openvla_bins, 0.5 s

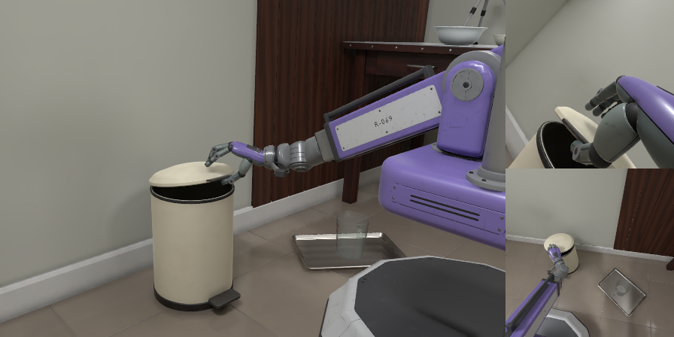R -96 8 1225, -76 59 26, -64 -75 -15, 50, tips 15 15 122, 21 80 123, 4 80 123, -12 80 119, -27 82 106. Camera 787, 3 -96 -29

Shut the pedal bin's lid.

130 150 132 129 127 136 137 128 128 128 128 128 128 128 128 128 128 128 128 128 128 128
